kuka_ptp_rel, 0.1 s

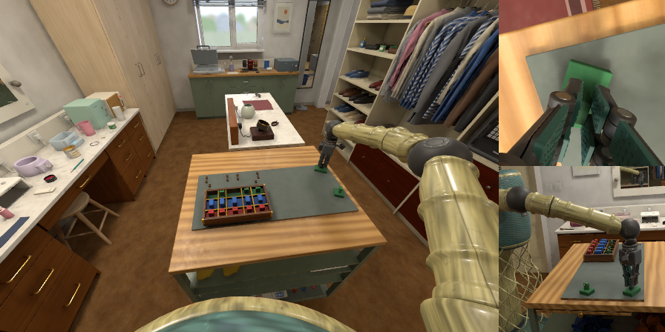R joints 97 29 55 51 116 70 -57, 990 -358 67, 0 -1 -100, -96 30 0, 11. Torso joints 720. Base. Camera 136 7 719, 77 7 -64, 9 -100 0

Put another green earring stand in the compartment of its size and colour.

PTP_REL {A1 0.28, A2 0.05, A3 0.02, A4 0.14, A5 0.01, A6 0.23, A7 0.07}
GRIP(0.2)
